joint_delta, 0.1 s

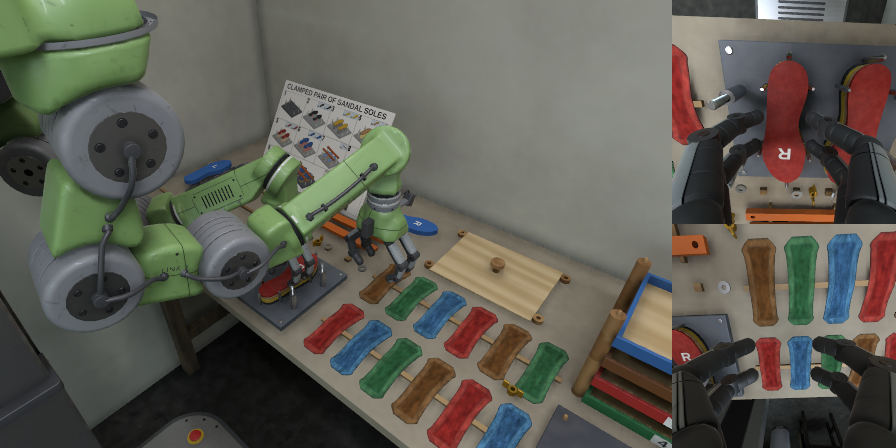R joints 10 -26 84 50 128 137 -151, 468 -265 125, 1 0 -100, -1 -100 0, 57, tips 18 -36 138, 18 37 137, -18 37 137, -18 -37 137. L joints -42 4 21 88 120 148 73, 386 -76 55, 0 0 -100, -1 100 0, 44, tips 18 30 145, 18 -29 146, -18 -34 146, -18 34 146. Torso joints 743. Base. Camera -74 -647 709, 59 55 -59, 67 -74 -1

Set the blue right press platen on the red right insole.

R499500500500500500500499t500500500i500500500m500500500r500500500 L531452597490411604380510t500505501i500494501m500498500r500502500 B500500500
